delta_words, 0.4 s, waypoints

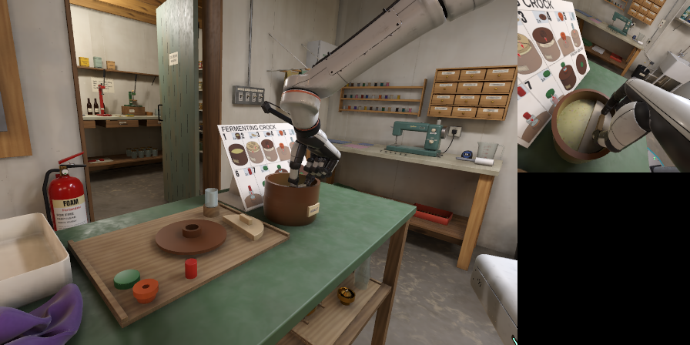R 138 227 774, -15 98 15, 71 0 70, 25, tips 22 36 177, 22 100 178, 9 64 89, -15 61 79, -31 60 72. Camera 341, 1 25 97, 100 -5 0

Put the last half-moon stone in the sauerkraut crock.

R left 5 up 35 near 3 ccw 4 tipright 1 open 6t500494500i500503500m500497512r500497508l501497508
